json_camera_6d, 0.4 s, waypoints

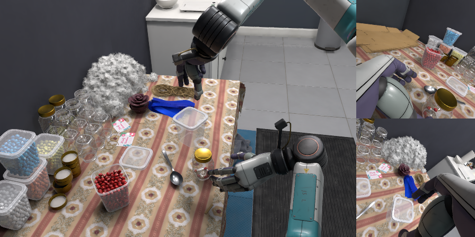R 32 -81 828, 8 78 62, -43 -53 73, 61, tips 15 10 122, 24 86 123, 7 85 123, -9 32 78, -18 32 70. L 123 127 846, -56 5 82, 73 -44 52, 78, tips 15 -1 122, 21 -94 122, 4 -95 123, -12 -95 119, -28 -94 102. Camera 730, -5 -78 -62
{"right": {"position": [0.032, -0.081, 0.828], "rotation": [-0.897, 0.327, -0.296, -0.434, -0.530, 0.729], "gripper": 0.061, "thumb": [0.015, 0.010, 0.122], "index": [0.024, 0.086, 0.123], "middle": [0.007, 0.085, 0.123], "ring": [-0.009, 0.032, 0.078], "little": [-0.018, 0.032, 0.070]}, "left": {"position": [0.123, 0.127, 0.846], "rotation": [-0.390, -0.896, -0.213, 0.728, -0.441, 0.524], "gripper": 0.078, "thumb": [0.015, -0.001, 0.122], "index": [0.021, -0.094, 0.122], "middle": [0.004, -0.095, 0.123], "ring": [-0.012, -0.095, 0.119], "little": [-0.028, -0.094, 0.102]}}

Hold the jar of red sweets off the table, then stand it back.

{"done": true}
